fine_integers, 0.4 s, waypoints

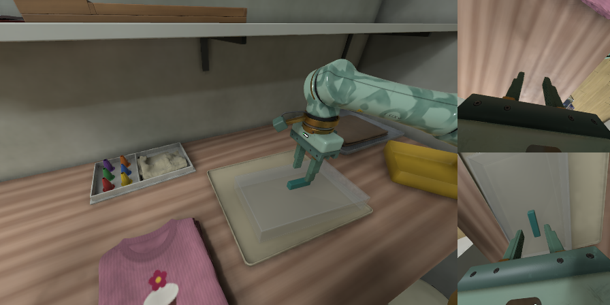R 440 -365 115, 0 0 -100, 98 -18 0, 42. L 414 283 126, 1 0 -100, -98 -18 -1, 38. Base. Head -26 35. Camera 214 -39 418, 73 -36 -58, -45 -90 0
44006,-36506,11543,-24134,-20102,-19,4187,41410,28304,12603,-24106,20065,-108,3848,0,0,0,-4621,6191

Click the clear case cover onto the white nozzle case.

44207,-36769,7206,-23898,-20374,-8,4187,41422,28290,12606,-24109,20066,-106,3848,-8,4,3,-4600,6199
